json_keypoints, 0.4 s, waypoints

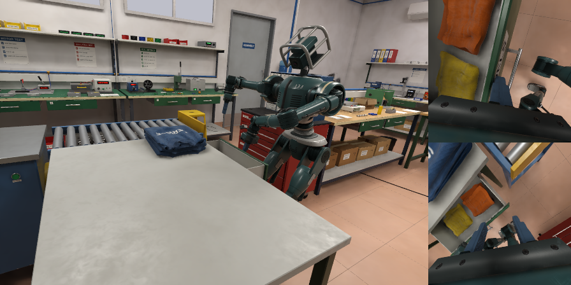R 350 -326 958, 20 2 -98, -49 -86 -12, 55. L 336 -92 752, 24 -14 -96, -97 -2 -24, 0. Base. Camera 1214 973 1274, -50 -80 -33, -86 51 6
{"right": {"points": [325.9, -328.7, 1075.7, 368.8, -293.5, 962.8, 331.7, -358.5, 953.7]}, "left": {"points": [306.7, -75.7, 867.2, 326.2, -92.2, 749.5, 345.6, -91.7, 754.4]}, "base": [0.0, 0.0, 0.000]}

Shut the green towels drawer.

{"right": {"points": [327.1, -329.0, 1075.2, 369.8, -293.8, 962.2, 332.7, -358.7, 953.1]}, "left": {"points": [335.7, -79.1, 861.6, 368.3, -93.3, 746.6, 387.4, -92.6, 753.7]}, "base": [-0.1, 0.0, 0.000]}
